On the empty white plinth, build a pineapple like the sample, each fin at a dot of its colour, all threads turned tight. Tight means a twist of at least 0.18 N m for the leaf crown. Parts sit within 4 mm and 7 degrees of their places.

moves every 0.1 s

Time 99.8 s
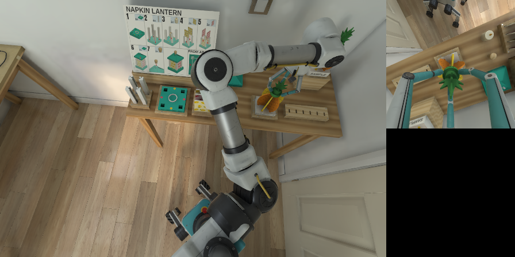C569 R598678365500600500439500579046t500471700i525515699m475514699e514600326

R500498499501423500500
R500498499500423500500e520464478
R499498498500423500500
R499498499500423500500
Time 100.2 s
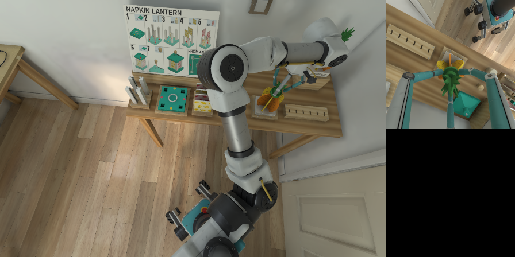C569 R599678365500600499400500505046t500471700i525515699m475514699e520588319

R499498499501423501500e531467477
R500498499501424501500e526475482
R500498498501424500500e518485490
R500499499501423500500e507497499
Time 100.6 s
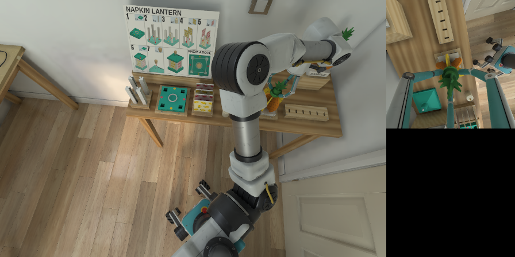C569 R598678365499600500431499428046t500471700i525515699m475514699e527579312

R499499499501423500500e503501503
R500499499501423500500e503502504
R500498498501423500500e505501502
R500498498501423500500e503503504
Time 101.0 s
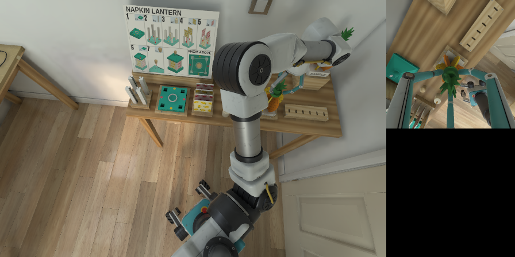C569 R598678365500600500511500401046t500471700i525515699m475514699e527578311

R500499498500423500500e503503505
R500499499500423500500e504502504
R500499498500423501500e507499502
R500498498500423501500
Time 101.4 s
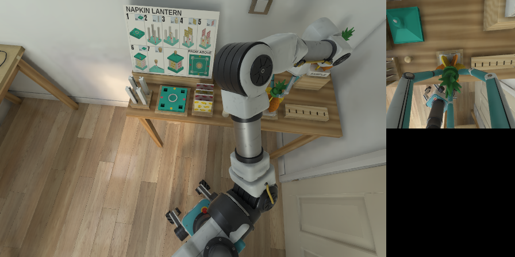C569 R598678365500600499583500444046t500471700i525515699m475514699e528578311

R500498498501423501500
R500498498501436501500
R500498498501459500500
hold
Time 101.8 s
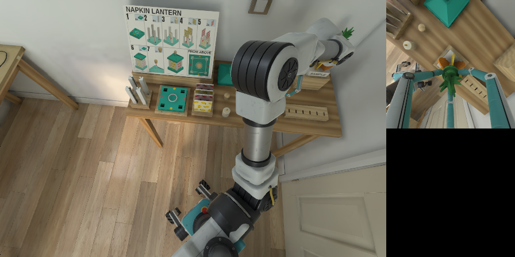C569 R598678365499600500599501513046t500471700i525515699m475514699e536572305

hold
hold
hold
R500499499500502500500t500504500i498499500m502500501
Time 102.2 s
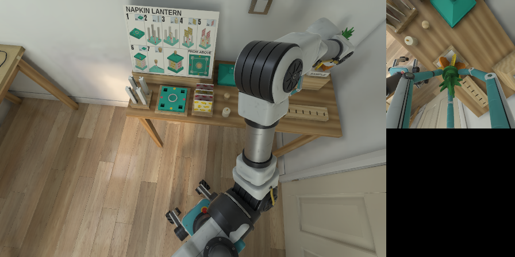C569 R598678365500600500598500519046t500471700i525515699m475514699e537571304

R500499499500503500500t500509499i493496500m507497500
R500499498500504500500t500513499i490494500m510495500
R500498498500508500500t500506500i490494500m510494500
R500498498500527500500t500499500i496498500m504497500
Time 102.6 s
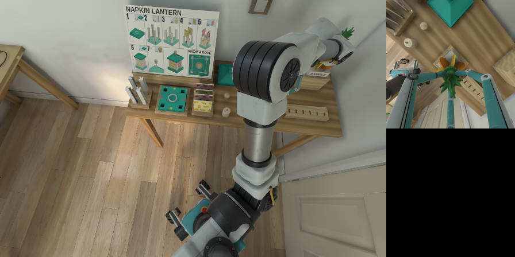C569 R598678365500600500599500513028t500480700i518510700m483510700e536572304

R500499498500549500500t500503499i496498498m503498499
R500499498500566500500t500511496i487495495m509494496
R500499498500573500500t500518495i480491493m517489493
R500499498500575500500t500518494i478490492m519487492
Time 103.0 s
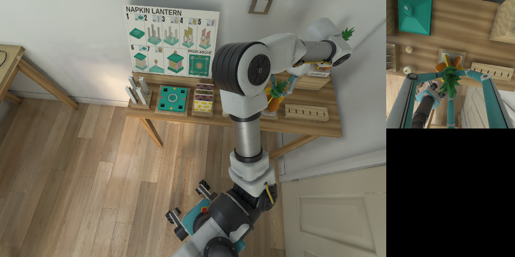C569 R598678365499600500583500445025t500482699i517508699m484511699e527579311

R500498499500576499500
R500499499499577499500t500513496i482493494m516488493
R500499499499577500500t500511497i486495495m513489494
R500499498500577500500
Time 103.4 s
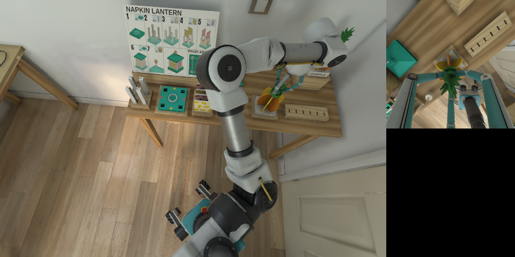C569 R598678365500600499512499401025t500482699i517509699m483510699e518591320

R500498498500577500500
R500498498500577499500t500511497m513489495
R500498499499577499500
R500498499499576500500
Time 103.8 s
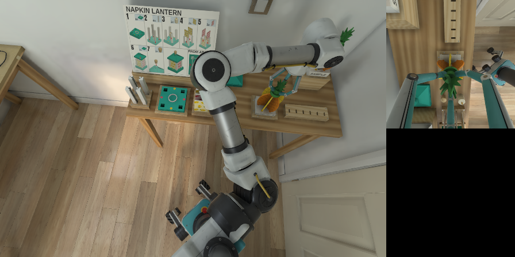C569 R598678365500600500432500426025t500482699i516509699m483510699e513604328

R500498498500576500500
R500498498500577500500
R500498498500577500500
R500498499500577500500i485494495m515488494e503531515
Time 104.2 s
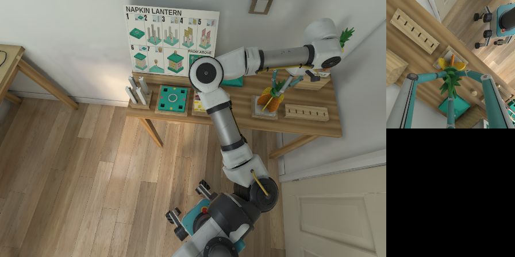C569 R598678364500600500400500503025t500482699i516509699m483510699e512616334

R500498498499577500500t500513496i483493494m517487493e505516509
R500498498499577500500t500510497i486494495m513489494e503511506
R500498498499577500500t500512497i484493495m516487494e502504503
R500498499500577500500t500514496i482492494m518486493e502502502
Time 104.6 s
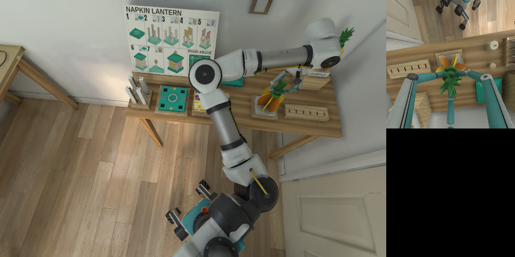C569 R599678364500600499438500578025t500482699i516509699m483510699e512620336

R500498499500577500500t500512497i484493495m516488494e503499501
R500498498500577500500t500514496i482492494m518486493e504501502
R500499498500577500500t500516495i480491493m520485491e503502502
R500499498499577500500e504503503
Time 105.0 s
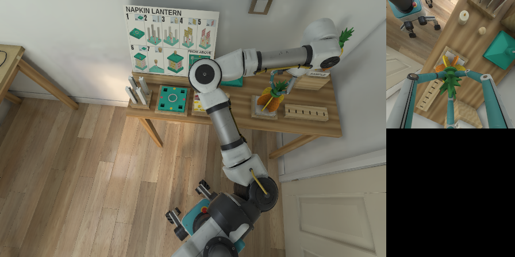C569 R598678365500600500519500598025t500482699i516509699m483510699e512620336

R500498498499577500500t500513496i484493494m517487493e504503503
R501498498499577500500t500514495i482491493m519486492
R500498498500573499500t500515495i480491493m520485491e504520509
R500499498500553499500
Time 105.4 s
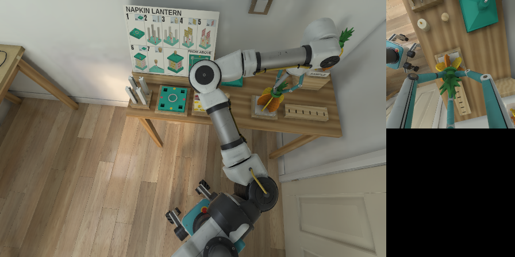C569 R598678365500600499586501552025t500482699i516509699m483510699e512623337

R500498498500530500500t500513496i484493494m517487493
Rt500510497i487495496m513489495
Rm514488494
hold
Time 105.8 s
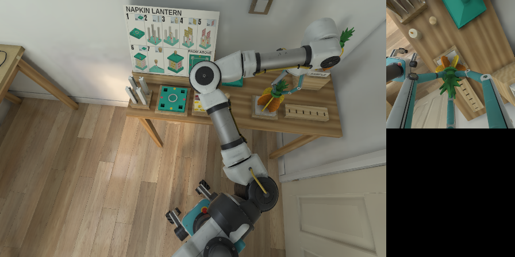C569 R599678364499600500593501536025t500482699i516510699m483510699e512625338

hold
R500499498500499500500t500505498i493497498m507494497
R500499498500497500500t500501500i500500501m500501500
R500499498500496500500t500499500i501501500m499501500
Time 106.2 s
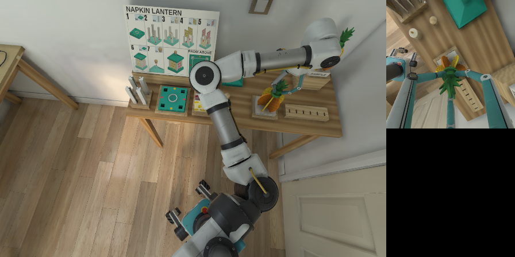C569 R599678364499600500593501537027t500481699i516510699m482510699e513625338

R500499498500492500500t500499500i501501500m499501500
R500499498500474500500t500498500i501501499m498501500
R500498498501453500500t500498500i502501500m497501500
R500498498501437500500t500492500i507504500m494503500e500476491
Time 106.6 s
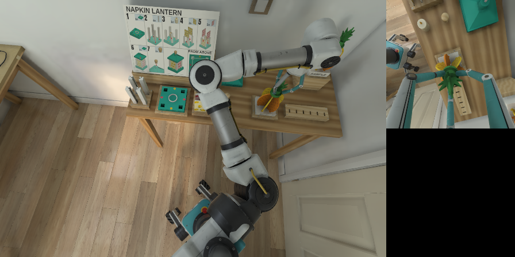C569 R599678364499600499575501566033t500478699i519511699m479512699e512622337

R500498499501430500500t500491500m495503500
R499498499501427500500t500494500e503468487
R499498499500426500500
R500498498500426500500
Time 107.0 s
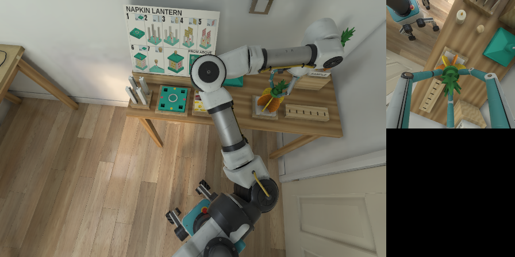C569 R599678364499600500504500600046t500470699i525515699m475514699e512612332

R500498499501426500500e507468485
R499499499501426500500
R499498499501425500500
R500498498501425500500e514466482
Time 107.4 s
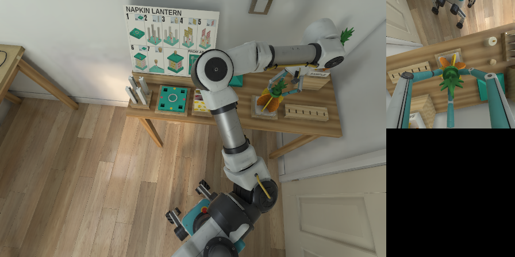C569 R598678365499600500436500577046t500470699i525515699m475514699e514601327

R500499499500429500500
R500498499500449500500
hold
hold
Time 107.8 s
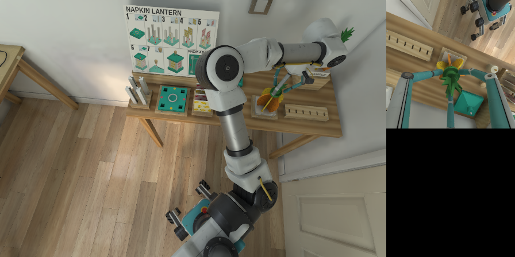C569 R598678365499600499403500523046t500470699i525515699m475514699e517593322

hold
hold
hold
R499499498500501500500t500505500i495497500m505497500
R499499497500502500500t500510500i491494500m509495500
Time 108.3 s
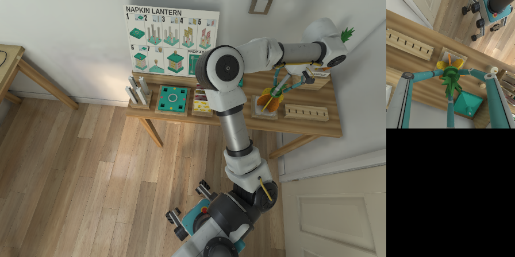C569 R598678365500600499402500522044t500471699i524514699m476514699e518592322

R499498497500504500500t500511500i490494500m510494500
R499498498500508500500t500501500i499499500m501499500
R500498498500526500500t500503499i494497498m507496498e496513509
R500499498500546500500t500509496i486493494m515492494
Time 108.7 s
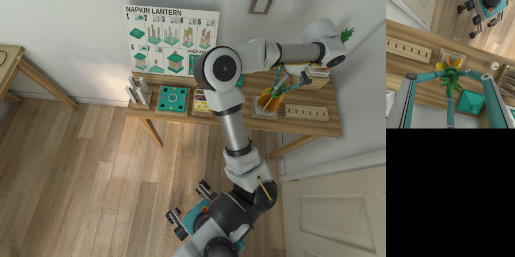C569 R598678365499600499405500532029t500478699i518510699m482511700e516594322

R500499498500561500500t500516495i479488492m521488492
R500499499500568500500i481490493e491535521
R500498499500570499500t500513496i481491493m519487492
R500498498500571499500t500507498i487496496m513490495e496535520
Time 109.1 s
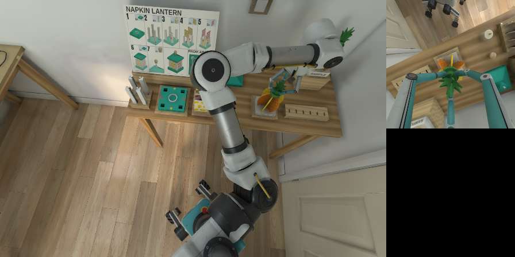C569 R598678364500600500459500591025t500481698i516508698m484511699e513604328

R500498498500571500500
R500498498500572500500
R501498498500572500500m513491495e502533517
R500498498500572500500
